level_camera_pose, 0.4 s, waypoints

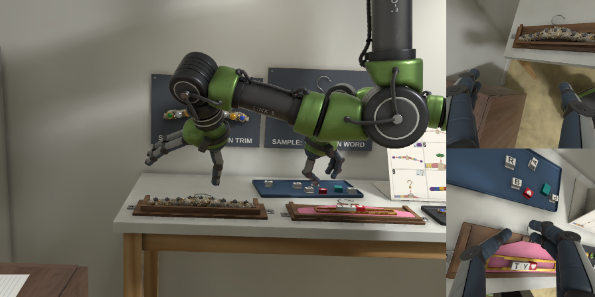R 287 332 1285, 23 85 47, 85 -41 32, 28, tips 0 -23 145, 12 22 146, -12 23 146. L -72 253 1002, -39 76 51, 92 36 17, 126, tips 0 75 145, 12 -74 147, -12 -74 147. Base. Camera 422, 1 20 98, 100 -4 0
R572583571523585547585459532028t500500500i500500500m500500500 L482563500461576551592536517126t500500500i500500500m500500500 B500500500

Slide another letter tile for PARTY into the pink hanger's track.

R561591610492580560590480539028 L482563501
